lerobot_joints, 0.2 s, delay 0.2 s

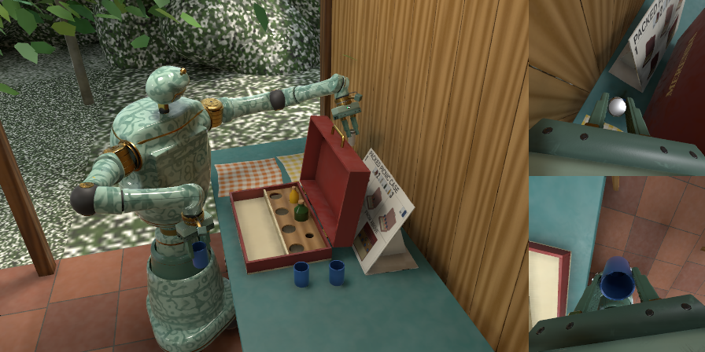R joints 118 55 -114 114 -111 94 -138, 450 -263 177, 1 0 -100, -25 -97 0, 51. L joints 84 68 -50 63 121 -103 -1, 573 548 278, 45 -21 -87, -43 -90 -1, 29. Torso joints 305. Base. Camera 1369 -1046 1155, -54 67 -52, 80 60 -6
{"right_j1.pos": 117.7, "right_j2.pos": 55.2, "right_j3.pos": -113.6, "right_j4.pos": 114.1, "right_j5.pos": -111.4, "right_j6.pos": 93.7, "right_j7.pos": -137.7, "right_grip.pos": 46, "left_j1.pos": 84.0, "left_j2.pos": 67.5, "left_j3.pos": -50.4, "left_j4.pos": 63.5, "left_j5.pos": 121.0, "left_j6.pos": -102.8, "left_j7.pos": -0.6, "left_grip.pos": 26, "t1.pos": 304.7, "forward.pos": 0.0, "left.pos": 0.0, "turn_left.pos": 0.0}

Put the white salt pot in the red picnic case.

{"right_j1.pos": 117.7, "right_j2.pos": 55.2, "right_j3.pos": -113.6, "right_j4.pos": 114.1, "right_j5.pos": -111.4, "right_j6.pos": 93.7, "right_j7.pos": -137.7, "right_grip.pos": 37, "left_j1.pos": 98.6, "left_j2.pos": 63.7, "left_j3.pos": -51.9, "left_j4.pos": 65.0, "left_j5.pos": 126.8, "left_j6.pos": -120.0, "left_j7.pos": 16.4, "left_grip.pos": 17, "t1.pos": 304.7, "forward.pos": 0.0, "left.pos": 0.1, "turn_left.pos": 0.0}
